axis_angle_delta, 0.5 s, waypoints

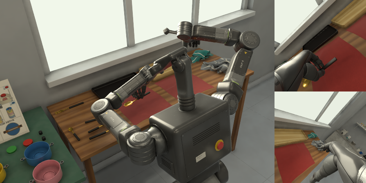R 448 -363 313, 10 -17 -98, 49 -85 20, 96, tips 15 -12 123, 21 106 124, 4 106 125, -13 107 122, -28 104 102. L 544 -90 83, 0 1 -100, -100 0 0, 7, tips 16 -35 124, 21 -57 126, 4 -57 125, -13 -52 121, -27 -52 109. Base. Camera -510 584 937, 71 -44 -55, -56 -83 -6

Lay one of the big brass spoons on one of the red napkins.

right position: 0.0 0.0 0.0; rotation: -0.98 0.20 0.08 0.1
left position: -2.3 -3.6 -3.4; rotation: -0.57 0.82 -0.06 0.1; gripper: 0.0; thumb: 0.1 -1.5 -0.5; index: -0.1 0.9 -0.3; middle: 0.0 0.4 -0.2; ring: 0.0 0.1 0.0; little: 0.0 0.0 0.0
base: 0.0 0.0 0.0
